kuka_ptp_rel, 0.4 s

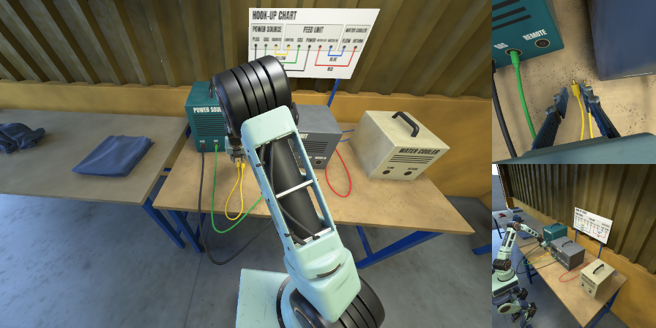R joints -40 40 -19 98 12 23 9, 595 243 67, 37 5 -93, 15 -99 0, 30. Torso joints 345. Base. Camera 0 143 662, 69 7 -72, 10 -100 0

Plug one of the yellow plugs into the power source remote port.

PTP_REL {A1 -2.30, A2 1.37, A3 -1.10, A4 5.10, A5 0.43, A6 -15.69, A7 1.36}
